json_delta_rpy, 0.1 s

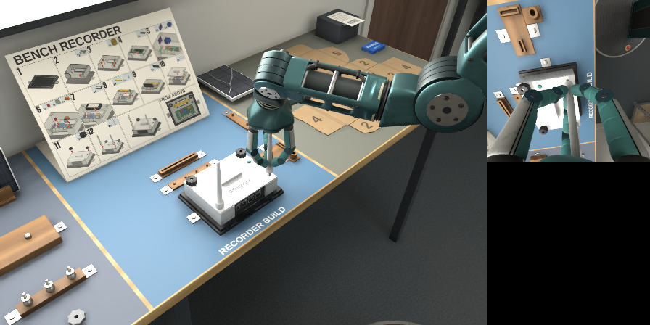R 478 133 900, -5 1 -100, -78 62 4, 6, tips 0 -10 152, 11 6 152, -9 5 152. Base. Camera -2 643 1486, 56 -51 -65, -67 -74 1

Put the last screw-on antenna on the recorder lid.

{"arm": {"position": {"x": 0.1, "y": 0.0, "z": -1.2}, "rotation": {"roll": 0.0, "pitch": 0.0, "yaw": 2.7}, "grip": 0.00}}
